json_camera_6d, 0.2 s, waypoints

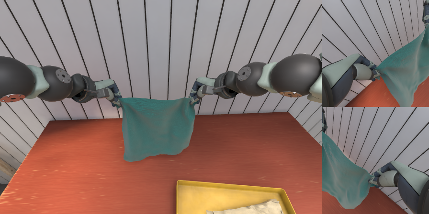R 100 -20 494, -38 64 67, -17 -76 62, 0, tips 14 37 105, 18 43 106, 4 35 103, -10 39 102. L -129 -12 485, 36 62 69, -10 77 -64, 0, tips 12 -40 104, 19 -42 106, 3 -40 106, -11 -38 102. Base. Head -3 42. Camera 1541, 0 -74 -67
{"right": {"position": [0.100, -0.020, 0.494], "rotation": [-0.910, -0.119, -0.397, -0.173, -0.761, 0.625], "gripper": 0.000, "thumb": [0.014, 0.037, 0.105], "index": [0.018, 0.043, 0.106], "middle": [0.004, 0.035, 0.103], "ring": [-0.010, 0.039, 0.102]}, "left": {"position": [-0.129, -0.012, 0.485], "rotation": [0.927, -0.160, -0.340, -0.101, 0.765, -0.636], "gripper": 0.000, "thumb": [0.012, -0.040, 0.104], "index": [0.019, -0.042, 0.106], "middle": [0.003, -0.040, 0.106], "ring": [-0.011, -0.038, 0.102]}, "base": [0.000, 0.000, 0.000], "head": [-0.054, 0.733]}

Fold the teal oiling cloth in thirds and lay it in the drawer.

{"right": {"position": [0.104, -0.020, 0.494], "rotation": [-0.911, -0.158, -0.380, -0.133, -0.760, 0.636], "gripper": 0.000, "thumb": [0.019, 0.078, 0.077], "index": [0.014, 0.016, 0.090], "middle": [0.006, 0.026, 0.097], "ring": [-0.010, 0.039, 0.102]}, "left": {"position": [-0.135, -0.012, 0.485], "rotation": [0.926, -0.195, -0.324, -0.062, 0.767, -0.638], "gripper": 0.000, "thumb": [0.019, -0.077, 0.078], "index": [0.015, -0.017, 0.091], "middle": [0.004, -0.027, 0.097], "ring": [-0.011, -0.038, 0.102]}, "base": [0.000, 0.000, 0.000], "head": [-0.055, 0.733]}
